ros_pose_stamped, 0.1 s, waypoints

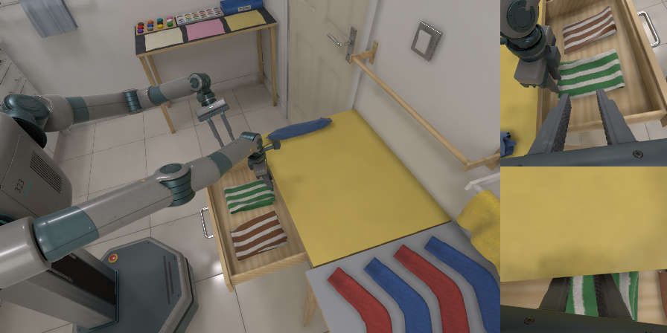R 779 84 683, 22 -5 -97, -23 -97 0, 29. L 654 221 843, 15 -67 -73, -98 0 -21, 39. Base. Camera 582 -583 1641, 12 63 -77, 95 -29 -9
right_pose: {position: {x: 0.7792, y: 0.0838, z: 0.6832}, orientation: {x: 0.987, y: -0.113, z: 0.112, w: 0.013}}
right_gripper: {position: 0.0292}
left_pose: {position: {x: 0.6535, y: 0.2213, z: 0.8433}, orientation: {x: 0.628, y: -0.685, z: 0.322, w: 0.183}}
left_gripper: {position: 0.0391}
base: {forward: 0.0000, left: 0.0000, turn_left: 0.000}

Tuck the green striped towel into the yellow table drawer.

right_pose: {position: {x: 0.7832, y: 0.0856, z: 0.6767}, orientation: {x: 0.988, y: -0.104, z: 0.118, w: 0.004}}
right_gripper: {position: 0.0297}
left_pose: {position: {x: 0.6538, y: 0.2217, z: 0.8432}, orientation: {x: 0.629, y: -0.686, z: 0.319, w: 0.181}}
base: {forward: 0.0002, left: 0.0000, turn_left: 0.000}
